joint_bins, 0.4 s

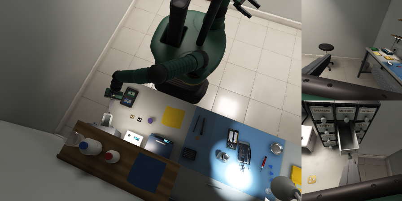R joints 120 62 -42 94 103 54 35, -372 -593 944, -11 -60 -79, -94 -20 28, 0. L joints 93 32 3 138 70 81 11, 301 402 1123, 94 -30 -19, -30 -95 2, 110. Torso joints 728. Base. Camera 24 -796 2083, -13 30 -95, 92 39 -1

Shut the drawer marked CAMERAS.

126 133 132 121 131 123 132 1 128 128 128 128 128 128 128 255 128 128 128 128
